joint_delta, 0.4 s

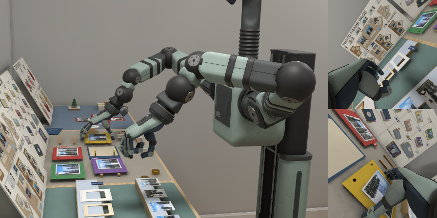R joints 130 63 39 113 45 19 -45, 511 -333 9, 2 -2 -100, 100 -5 2, 81, tips 13 -19 99, 17 98 99, 3 99 100, -11 99 97. L joints 154 68 43 120 65 2 -42, 469 330 134, 1 -1 -100, -100 0 -1, 9, tips 15 -24 91, 15 -55 92, 5 -37 62, -8 -34 55. Torso joints 606. Base. Camera 648 1364 469, -22 -96 -19, -97 22 3

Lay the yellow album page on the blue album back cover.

R497501498501496503498500t500505503i500495503m500495503r500496503 L500500500500500500500499t500500500i500500500m500500500r500500500 B500500500
